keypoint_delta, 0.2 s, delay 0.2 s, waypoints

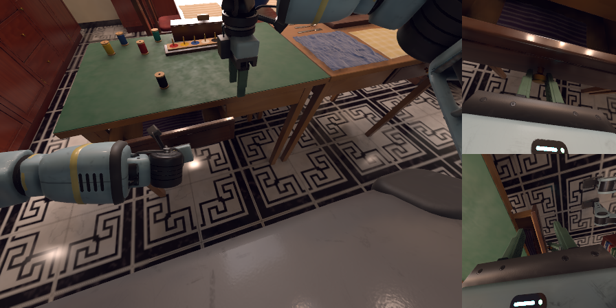R 16 250 387, -1 100 0, 30 0 -95, 58. L -193 449 309, -23 67 71, 95 1 30, 25. Base. Camera 1139, 0 84 54, 100 0 0

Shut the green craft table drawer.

R500501502500501498500499498 L486500541475495497523495512 B500500500
